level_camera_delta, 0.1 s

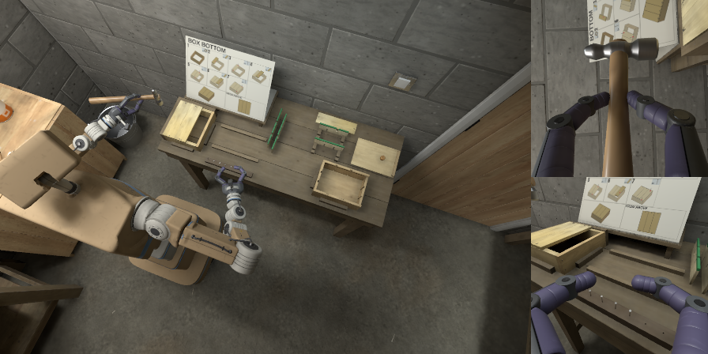R -167 1256 466, -14 20 97, 99 2 14, 36, tips 0 -33 133, 0 20 131. L -582 1175 762, 71 0 70, 0 100 0, 15, tips 0 15 145, 0 -17 146. Base. Camera 1385, -1 95 31, 100 1 0

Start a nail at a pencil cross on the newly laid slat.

R523527483507497498491t500507497i500496500 L500499500500500499485t500474486i500538477 B500500500
